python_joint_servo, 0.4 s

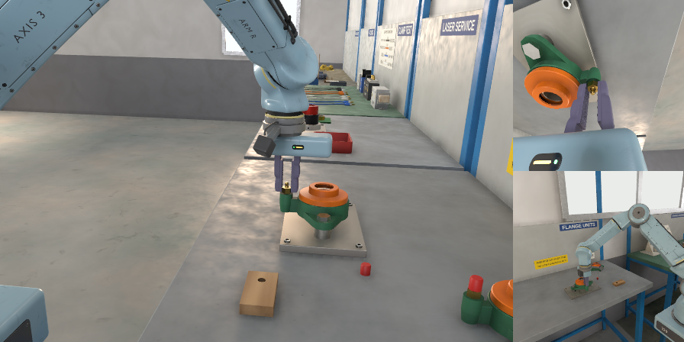R joints 76 40 36 97 -45 61 -42, 389 -421 75, 0 -1 -100, 4 100 -1, 14. Torso joints 514. Camera -343 -457 313, 95 11 -28, 12 -99 2
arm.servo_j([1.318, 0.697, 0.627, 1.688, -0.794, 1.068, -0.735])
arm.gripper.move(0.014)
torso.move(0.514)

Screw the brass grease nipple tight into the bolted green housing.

arm.servo_j([1.221, 0.671, 0.482, 1.666, -0.665, 1.048, -0.157])
arm.gripper.move(0.009)
torso.move(0.513)
